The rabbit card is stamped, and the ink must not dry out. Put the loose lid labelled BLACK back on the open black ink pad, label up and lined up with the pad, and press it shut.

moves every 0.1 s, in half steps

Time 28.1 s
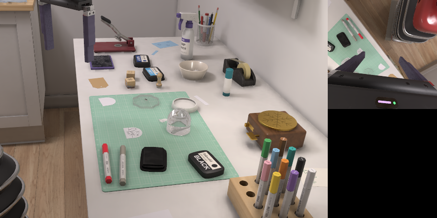C528 R443590487500600500415500552128

R500498500
R507500497500498500500
R518502492500496500494
R539504480500490500500
R565508468500484500489
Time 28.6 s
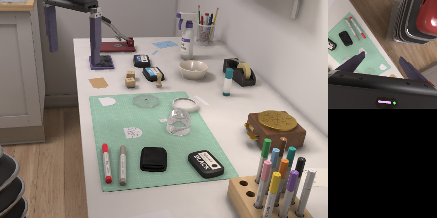C528 R449591485500600500412500548126

R584514459500478500500
R597516453500474500490
R601516451499474498500
R602516449499474498495
R602516449499474498500
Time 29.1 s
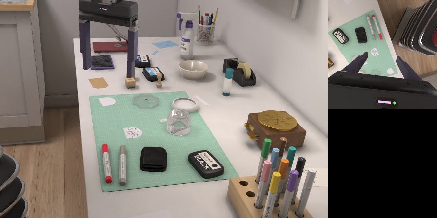C528 R474595473499600501404499528107

R603516450499474498495
R603516450499474498500
R603516450499474498495
R603518450499474498500
R601518451499472498492
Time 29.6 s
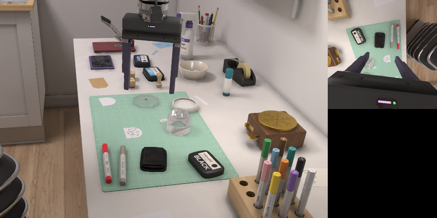C528 R500600460499600500400499504093

R599520452499470498500
R597524453499466498495
R590528456499466498500
R579532461499468498500
R572544465499472498500
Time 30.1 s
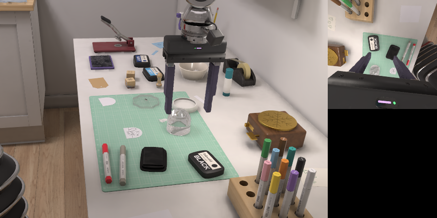C528 R522607449499600500403499476084

R573560466501476497500
R562574471502480499500
R544582480500480500500
R524574491499484498500
R512552497499488498500
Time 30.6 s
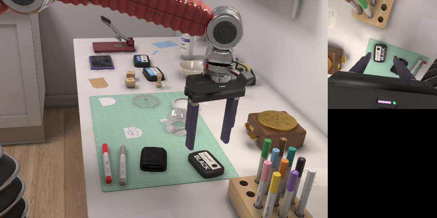C528 R534626444499600500408499460084

R504524498
R502508499
R500500500
hold
hold
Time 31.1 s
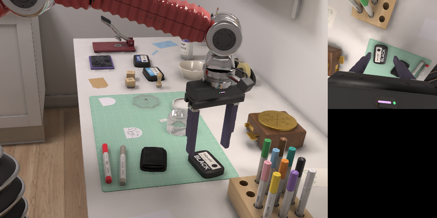C528 R534628444500600500409500458084

R500498500500498500500
R500500500
R499508503
R501518506
R501534513
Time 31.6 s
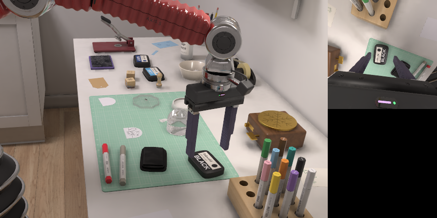C528 R534631444500600500410500457084

R502546514
R501548513
R502540508499498498467
R502530504
R501520502
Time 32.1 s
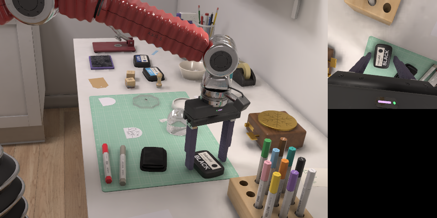C528 R535641447500600500410500457084

R500510500
hold
hold
hold
hold
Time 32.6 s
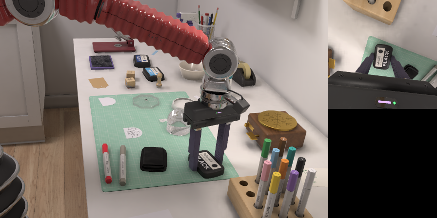C528 R535642447500600500410500457062

hold
hold
hold
R500496500
R499494498
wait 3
R500488500500502500500
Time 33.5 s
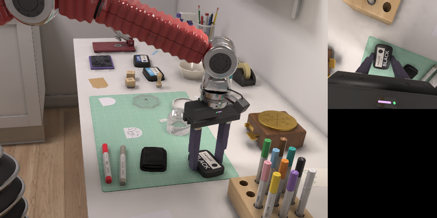C528 R534642447500600500410500457062

R498476501500504500500
R490460502502508499500
R479452503500512500500
R469456504500518500500
R459470506501524502500
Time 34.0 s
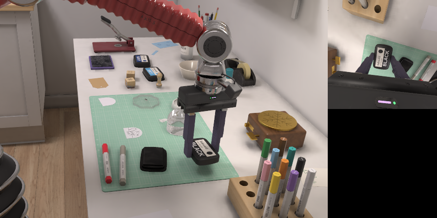C528 R530633448501600500406501467062

R443484506501530502500
R432488510500534500500
R427490509500532500500
R432490510498528501500
R448494506499522503500
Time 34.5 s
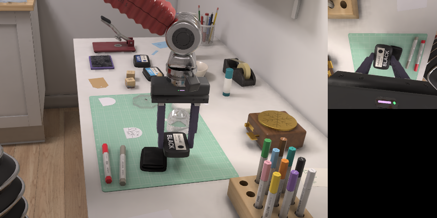C528 R513631450501600499400501493062

R468496506501514502500
R484498503
R494496501500502500500
hold
hold
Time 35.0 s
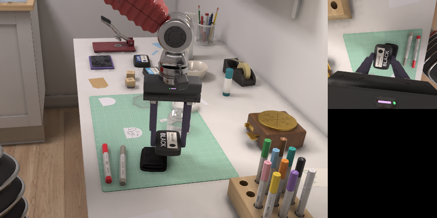C528 R510630450500600500400500498062

R496508500500500509500
R487520500500502520500
R479532498498502525500
R479532497498500525500
R482526499498500521500
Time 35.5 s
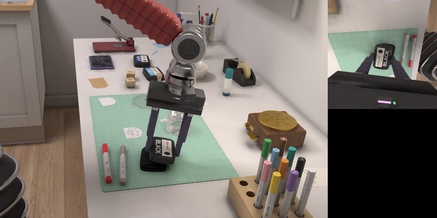C528 R507637450483599499401483498062

R487516500500500515500
R487506500500500509500
R484500499
R483500501501500497500
R485500500502500490500
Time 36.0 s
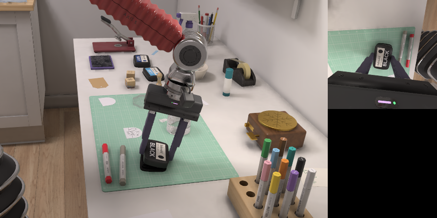C528 R503639450479598499402479498062

R487500500501500482500
R488502499500500476500
R491504500499500474500
R491506500500500476500
R496510500501500484500
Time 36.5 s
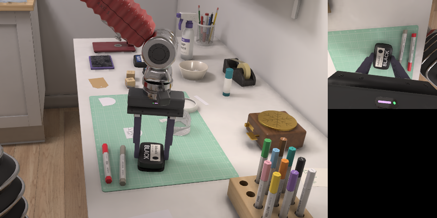C528 R500640450499600499400499499062

R497514499
R500516500
R500518500
R500520500
R500516500
R500506500
R500496500
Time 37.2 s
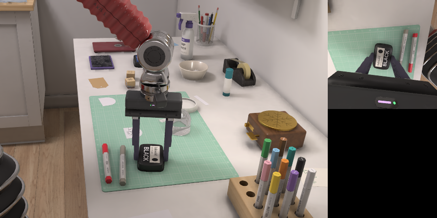C528 R500641450500600500400500499062

R500484500
R500476500
R506476499
R513484499
hold
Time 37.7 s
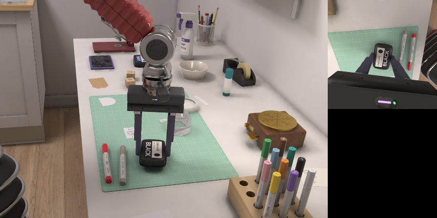C528 R502638450500600500400500499062

R504496500
hold
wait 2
R500506500
R500516500
R500518500
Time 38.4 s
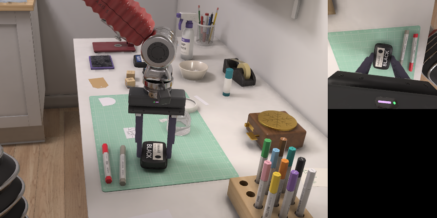C528 R502640450500600500400500499062

R500512500500500500518
hold
hold
hold
hold
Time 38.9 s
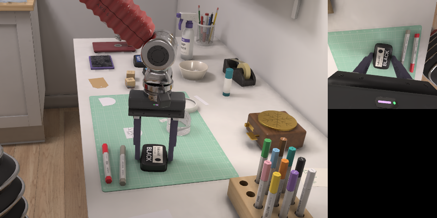C528 R502641450500600500400500499075

R497498499
hold
R500490500
R502478499
R500458500
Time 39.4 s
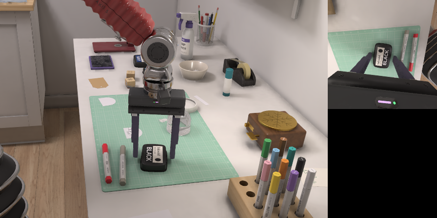C528 R502638450500600500400500499080

R500440500
R500422500
R500412500
R500416500
R500428500
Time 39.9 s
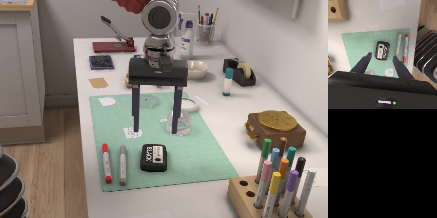C528 R502619450500600500400500499080

R500448500
R498468501
R500484500
R500494500
hold
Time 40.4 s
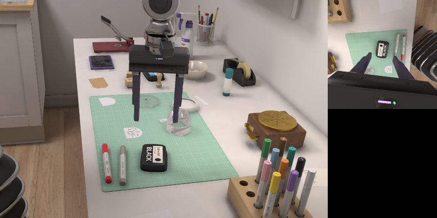C528 R502613450500600500400500498080

hold
hold
hold
hold
hold
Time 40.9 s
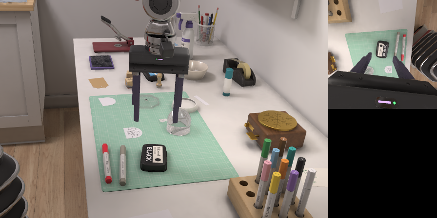C528 R502614450500600500400500498080

hold
hold
hold
hold
hold
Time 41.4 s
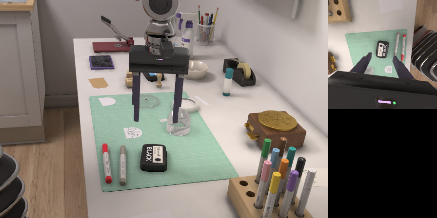C528 R502614450500600500400500498080

done
